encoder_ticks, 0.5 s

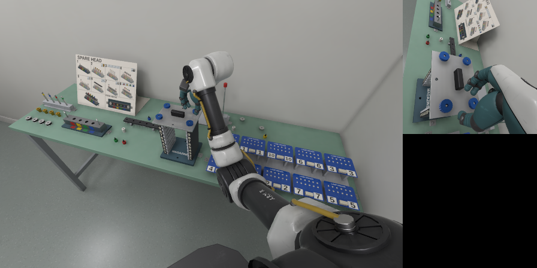R joints 41 11 100 20 -104 -7, 570 -267 290, 0 0 -100, 97 24 0, 38, tips 15 20 124, 24 74 125, 7 73 125, -10 40 66, -21 39 59. Torso joints 413. Base. Head -28 45. Camera 68 -42 713, 62 -33 -71, -47 -88 0
2518,2177,3185,2275,865,1968,38,15,20,124,24,74,125,7,73,125,-10,40,66,-21,39,59,413,0,0,2048,1730,2561

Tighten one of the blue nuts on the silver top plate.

2512,2230,3179,2480,848,1814,38,15,20,124,24,73,125,7,73,125,-10,40,65,-21,39,59,413,0,0,2048,1731,2561
